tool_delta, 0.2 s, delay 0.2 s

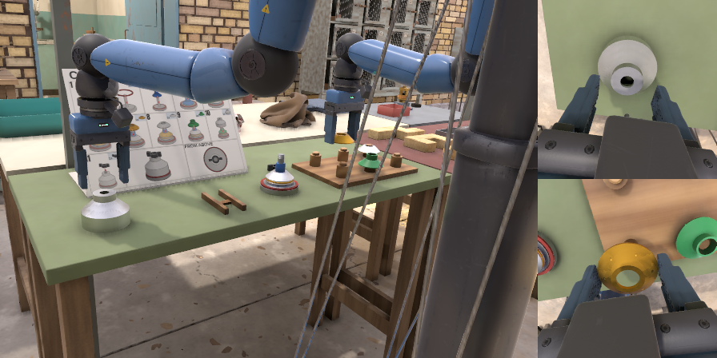R 204 259 1123, 1 100 0, 82 -1 57, 69. L -296 286 784, 0 100 0, 82 0 57, 64. Base. Camera 379, 2 33 95, 100 -6 0

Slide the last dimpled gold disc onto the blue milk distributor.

R505402500501500500495 L500500500 B500500500
